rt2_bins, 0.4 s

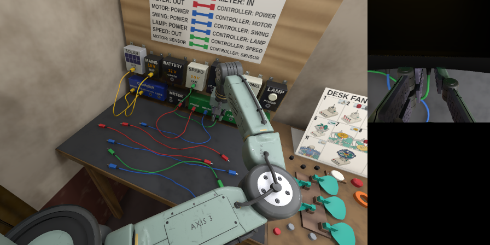R 841 -124 57, 28 0 -96, 1 -100 0, 16. Base. Camera 251 -152 523, 70 22 -68, 36 -93 8

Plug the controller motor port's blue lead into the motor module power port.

0 120 128 138 128 128 129 200 128 128 128
